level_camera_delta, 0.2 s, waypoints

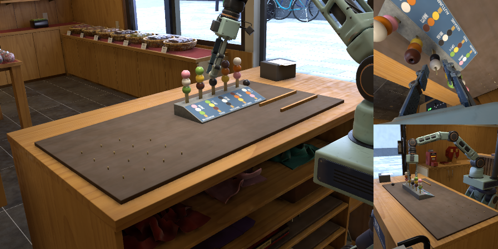R 77 324 1403, -34 94 -7, 21 0 -98, 41. Base. Camera 468, -2 35 94, 100 5 0

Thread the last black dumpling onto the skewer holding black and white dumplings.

R501474501501499499500 B500500500
